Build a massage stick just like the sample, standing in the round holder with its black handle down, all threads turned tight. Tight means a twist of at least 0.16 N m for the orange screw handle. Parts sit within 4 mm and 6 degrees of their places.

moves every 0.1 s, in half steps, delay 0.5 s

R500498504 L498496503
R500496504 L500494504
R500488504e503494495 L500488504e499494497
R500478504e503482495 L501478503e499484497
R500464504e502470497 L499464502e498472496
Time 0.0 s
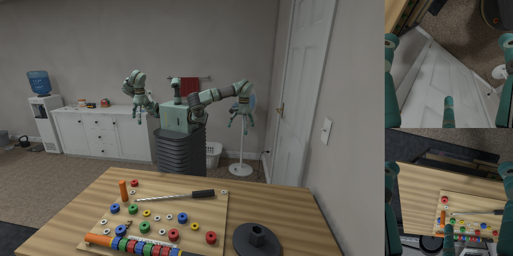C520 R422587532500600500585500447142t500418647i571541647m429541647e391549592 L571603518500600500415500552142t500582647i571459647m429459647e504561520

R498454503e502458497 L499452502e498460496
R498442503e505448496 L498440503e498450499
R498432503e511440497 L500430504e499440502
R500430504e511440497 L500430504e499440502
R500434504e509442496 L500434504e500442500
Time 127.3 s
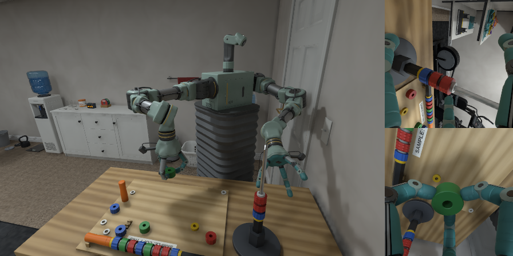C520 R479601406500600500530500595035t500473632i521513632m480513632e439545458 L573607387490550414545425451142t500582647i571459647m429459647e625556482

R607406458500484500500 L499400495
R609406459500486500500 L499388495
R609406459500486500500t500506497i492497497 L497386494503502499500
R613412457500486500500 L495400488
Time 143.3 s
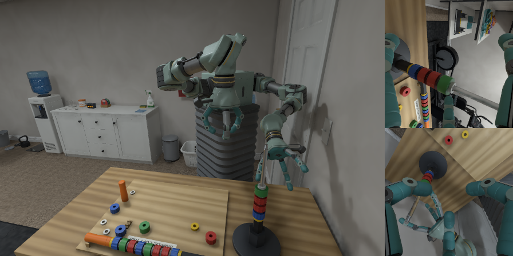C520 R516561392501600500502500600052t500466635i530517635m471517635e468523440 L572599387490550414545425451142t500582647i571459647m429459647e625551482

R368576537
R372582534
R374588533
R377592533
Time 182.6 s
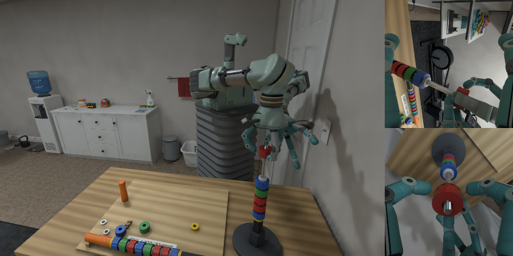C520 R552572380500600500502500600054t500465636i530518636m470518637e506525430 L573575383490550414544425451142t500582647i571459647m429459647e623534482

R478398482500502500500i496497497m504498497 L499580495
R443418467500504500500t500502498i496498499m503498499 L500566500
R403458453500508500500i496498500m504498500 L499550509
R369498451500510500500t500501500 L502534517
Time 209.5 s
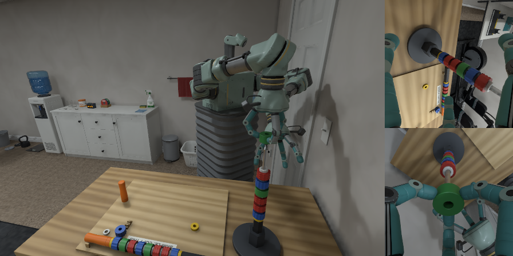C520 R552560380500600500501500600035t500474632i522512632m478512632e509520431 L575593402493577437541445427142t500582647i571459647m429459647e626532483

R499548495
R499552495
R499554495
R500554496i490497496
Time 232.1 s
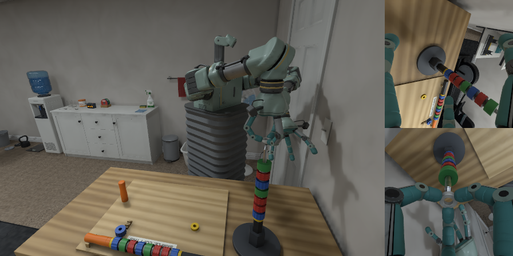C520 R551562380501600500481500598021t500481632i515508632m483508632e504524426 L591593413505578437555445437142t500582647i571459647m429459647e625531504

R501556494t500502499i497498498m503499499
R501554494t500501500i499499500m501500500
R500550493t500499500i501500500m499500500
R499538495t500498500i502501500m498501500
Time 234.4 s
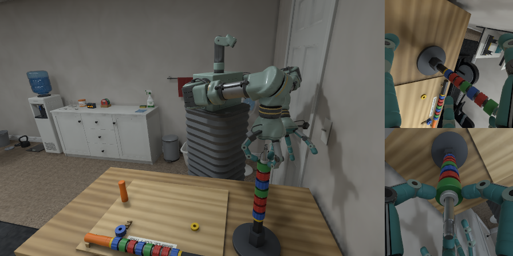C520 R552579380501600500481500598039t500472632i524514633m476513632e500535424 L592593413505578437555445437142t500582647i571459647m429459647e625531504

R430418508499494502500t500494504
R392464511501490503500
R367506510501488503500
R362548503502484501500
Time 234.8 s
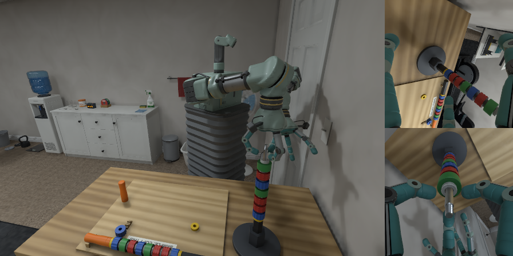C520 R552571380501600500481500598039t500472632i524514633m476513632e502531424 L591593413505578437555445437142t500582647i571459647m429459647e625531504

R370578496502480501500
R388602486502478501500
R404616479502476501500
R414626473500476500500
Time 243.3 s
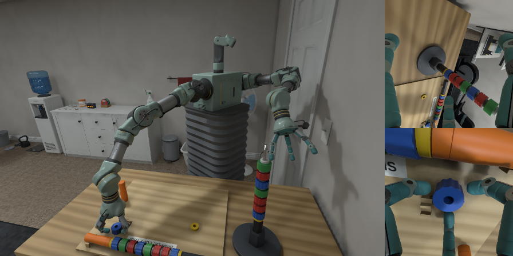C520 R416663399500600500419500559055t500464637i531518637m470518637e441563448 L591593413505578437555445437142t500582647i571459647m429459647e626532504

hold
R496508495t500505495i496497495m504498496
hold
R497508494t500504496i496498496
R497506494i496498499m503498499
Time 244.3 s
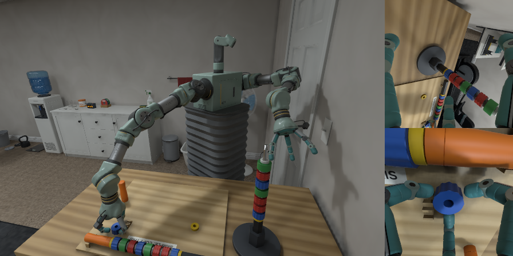C520 R416663398500600500423500564046t500469633i527515633m473516633e442564447 L591593413505578437555445437142t500582647i571459647m429459647e626532504

Rt500503499i498499498m503499498
Rt500504498i494497497m506496497
Rt500505497i490495495m509493495
Rt500506497
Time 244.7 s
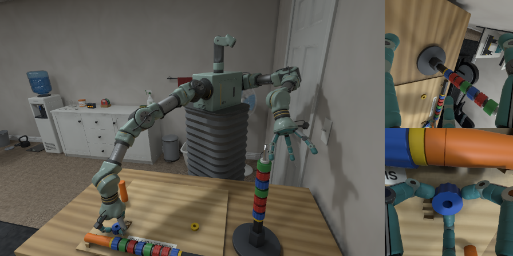C520 R416663398500600500423500564039t500471633i523513633m478513633e442564447 L591593413505578437555445437142t500582647i571459647m429459647e626532504

R497502494
R497484494m509495495
R499458495
R509422492501500498500
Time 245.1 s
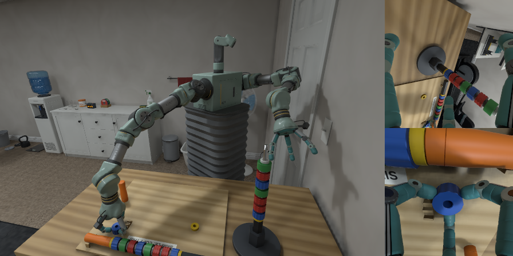C520 R417663398500600500423500564036t500473633i523513632m479513633e442564447 L591593413505578437555445437142t500582647i571459647m429459647e626532504

R527398490
R558392483501506498500
R587400477502510501500
R611412468502516501500
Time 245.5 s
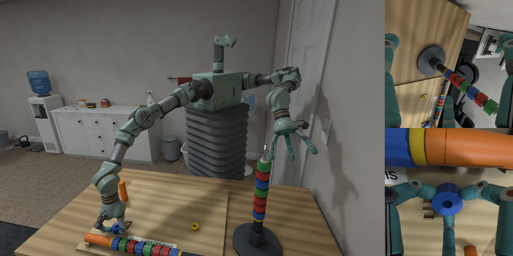C520 R417662398499600500423500564035t500473633i522512632m479512633e442564447 L591593413505578437555445437142t500582647i571459647m429459647e626532504

R623422463500518500500
R627428460500520500500
R630432460500522500500
R632434461500522500500
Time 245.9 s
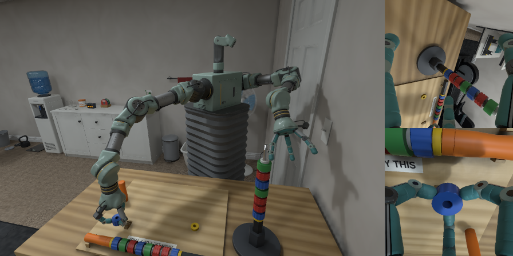C520 R422647398500600500424500565035t500473633i522513632m479512633e433551453 L591593413505578437555445437142t500582647i571459647m429459647e626532504

R632432461500522500500
R631430462500520500500
R628424463500520500500
R625418464500520500500
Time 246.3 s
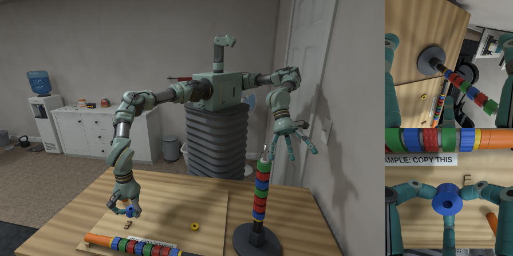C520 R438635393500600500429500571035t500473633i522513632m479512633e433548454 L592593413505578437555445437142t500582647i571459647m429459647e626532504

R622414465500520500500e550496457 Le511490509
R620410465500520500500
R615406465500518500500
R612400466502518501500
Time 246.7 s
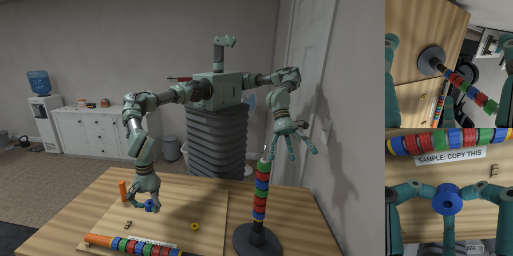C520 R459625388500600500438500579035t500473633i522513632m479512633e437549450 L591593413505578437555445437142t500582647i571459647m429459647e626532504

R610398467503518499500
R609394468501518498500
R606394469500518500500
R605392471500516500500
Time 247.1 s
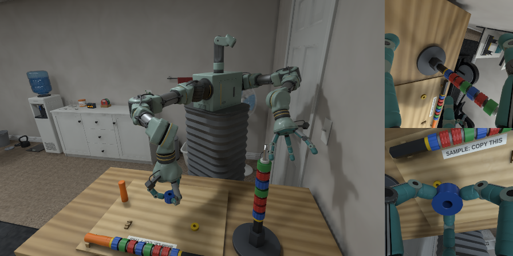C520 R478611383500600500447500585035t500473633i522513632m479512633e445550442 L591593413505578437555445437142t500582647i571459647m429459647e626531504

R603390470500516500500
R603388470500516500500e602418471
R603388470500516500500e609406480
R606390476500516500500e613400489
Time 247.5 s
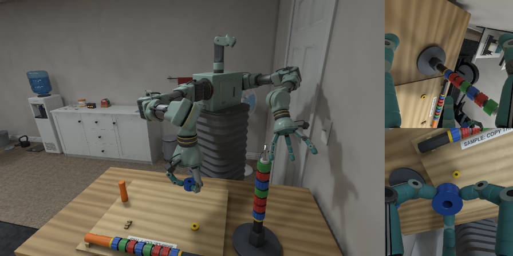C520 R495596378500600500455500590035t500473633i522513632m479512633e458547434 L591593413505578437555445437142t500582647i571459647m429459647e625531504

R609394484500516500500e618402497
R615408505500518500500
R618426524500518500500
R616458540500516500500
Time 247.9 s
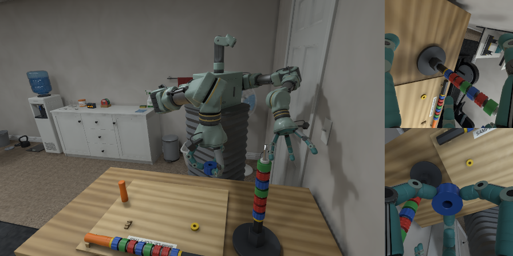C520 R511578374500600500464500593035t500473633i522513632m479512633e473539428 L591593413505578437555445437142t500582647i571459647m429459647e625531504

R609486543500512500500
R593514531500508500500t500506496i492496496m508495496
R574528515
R549528503
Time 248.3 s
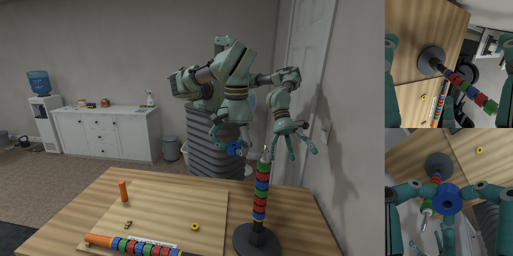C520 R528562372500600501472500596035t500473633i522513632m479512633e492524426 L592593413505578437555445437142t500582647i571459647m429459647e625531504

R525518496
hold
hold
hold
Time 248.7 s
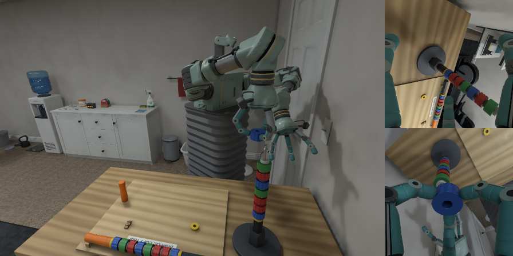C520 R545557379500600500479500598035t500473632i522513632m479513633e501521427 L591593413505578437555445437142t500582647i571459647m429459647e625531504

R499510495
R500518496
R500524496
R500528496
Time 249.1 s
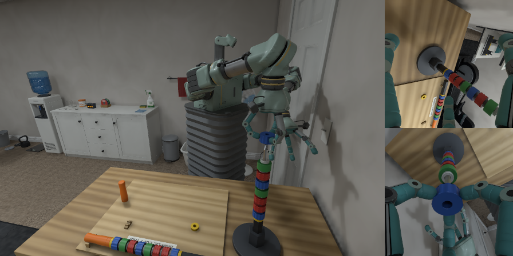C520 R552560380500600500480500598035t500473632i522513632m479513633e505523426 L592593413505578437555445437142t500582647i571459647m429459647e625531504

R500534496
R500542496
R500548496
R500552493t500505498i494497497m506496497
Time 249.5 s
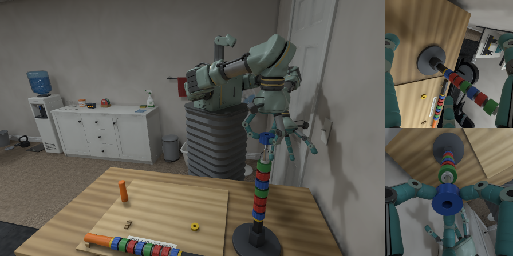C520 R551561380500600500480500598035t500473632i522513632m479513633e505524426 L591593413505578437555445437142t500582647i571459647m429459647e625531504

R501548494t500502499i498499499m502499499
R501544494t500499500i501500500m499500500
R500532496t500498500i502501500m498501500
R500524496t500496500i503502500m498501500
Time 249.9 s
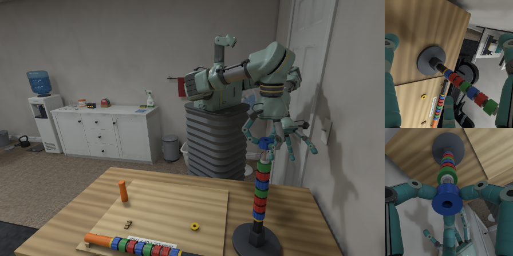C520 R551565380500600500480500598035t500473632i522513632m479513633e503527425 L591593413505578437555445437142t500582647i571459647m429459647e625531504

Rt500496501i503502500m497502500
Rt500494505i507504504m492504504
Rt500496503
Rt500498502
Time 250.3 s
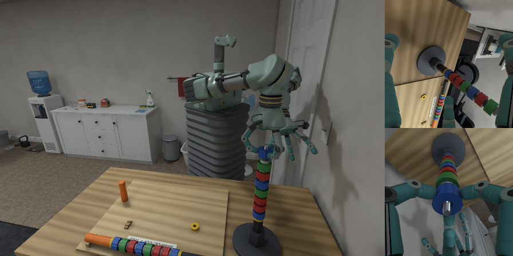C520 R551573380500600500480500598037t500472632i522513632m478513633e501531424 L591593413505578437555445437142t500582647i571459647m429459647e625531504

hold
hold
hold
hold
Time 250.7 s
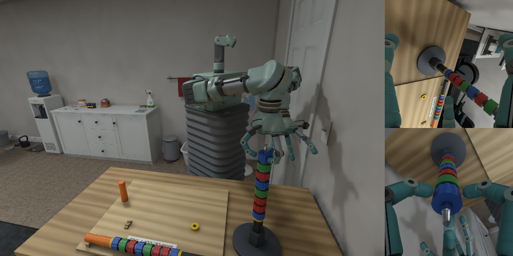C520 R551575380500600500480500598050t500466635i528516635m472516635e501533424 L591593413505578437555445437142t500582647i571459647m429459647e625531504

R501500494
Rt500500501
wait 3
R500478496
R500450496
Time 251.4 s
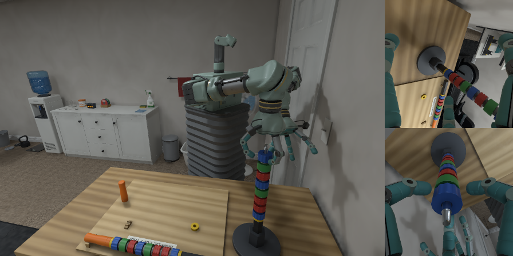C520 R551575380500600500480500598055t500465636i531518636m469518637e501533424 L591593413505578437555445437142t500582647i571459647m429459647e625531504

R500412496
R489390498t500502498i496498497m503498496
R456408509t500503498i498499500m502499500
R415444522t500504498i495497499m504498499
R381492533t500503498i501500500m500501500
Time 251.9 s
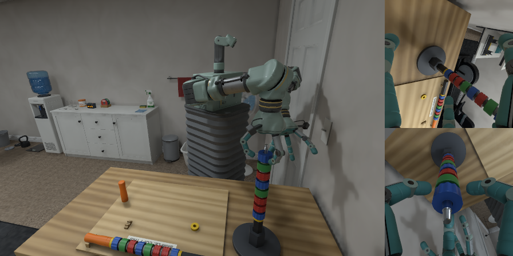C520 R551573380500600500480500598055t500465637i531518636m469518637e501531424 L591593413505578437555445437142t500582647i571459647m429459647e625531504

R368528537t500500501i498499498m503499498
R376566534t500502500i495497497m506497497
R397594530t500501498i499500498m501499498
R421620524t500503497i497499498m502498498
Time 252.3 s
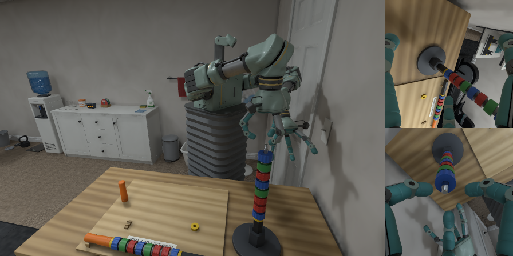C520 R547558382500600500480500598049t500468635i528516635m472516636e499522426 L592593413505578437555445437142t500582647i571459647m429459647e625531504

R440634516t500499499i502501500m498501500
R451642513t500499500m498501500
R455644511
R454646512
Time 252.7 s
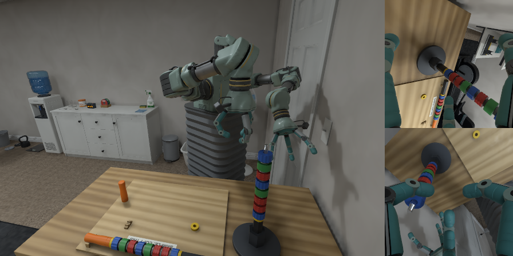C520 R529563387500600500480500598042t500470635i525514633m476515633e481525428 L591593413505578437555445437142t500582647i571459647m429459647e625531504

R454646512
R455646511
R455646511
R456646512
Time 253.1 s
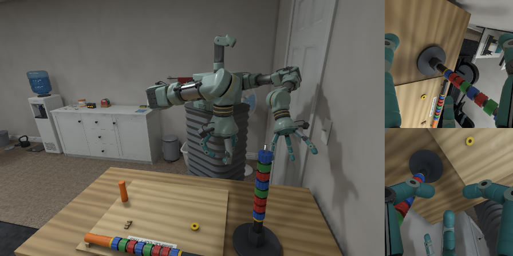C520 R520583391500600500480500598044t500470633i526515632m474515633e467538430 L592593413505578437555445437142t500582647i571459647m429459647e625531504

R456646512
R454646512
R452646511
R449644512
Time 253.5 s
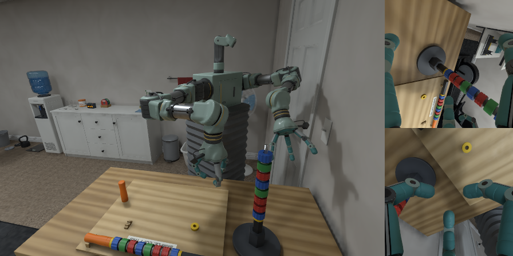C520 R512605393500600500480500598045t500470633i526515633m474515633e458547434 L591593413505578437555445437142t500582647i571459647m429459647e625531504

R449640512
R454620512
R460598509
R474562506
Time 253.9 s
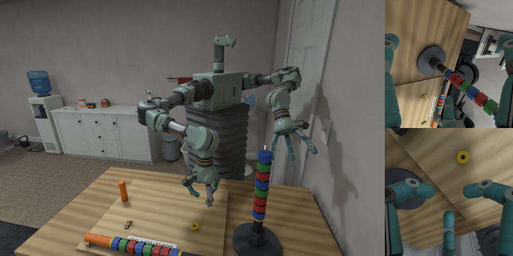C520 R506627395500600500480500598045t500470633i526515633m474515633e454554437 L592593413505578437555445437142t500582647i571459647m429459647e625531504

hold
hold
hold
hold
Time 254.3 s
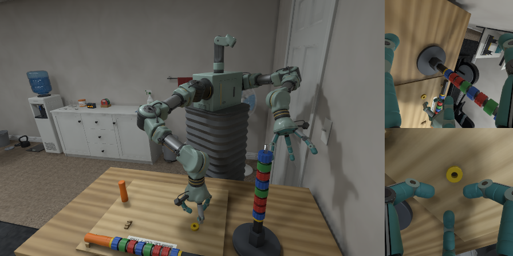C520 R498648398500600500480500598045t500470633i526515633m474515633e452560439 L591593413505578437555445437142t500582647i571459647m429459647e625531504

R498528496
R499552495t500506500i496498500m504498500
R500568496m504497500
R500564496t500506500i496498500m504497500
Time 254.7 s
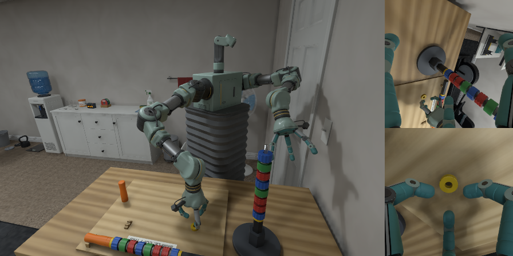C520 R496653399500600500480500598045t500470633i526515633m474515633e451562439 L591593413505578437555445437142t500582647i571459647m429459647e625531504

R499546497t500504500i496497500m504497500
R499530497t500503500i496497500m505498500
Rt500503500i496497500m505498500
Rt500498499i499500499m501500499
Rt500501498i497498498m503498498
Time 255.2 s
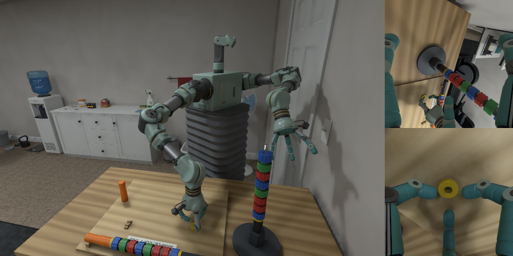C520 R496660398500600500480500598036t500475633i523513633m477513633e454566438 L591593413505578437555445437142t500582647i571459647m429459647e625531504

Rt500503497i494497496m505496496
hold
Rt500504498i494497497m506496497
Ri495497498
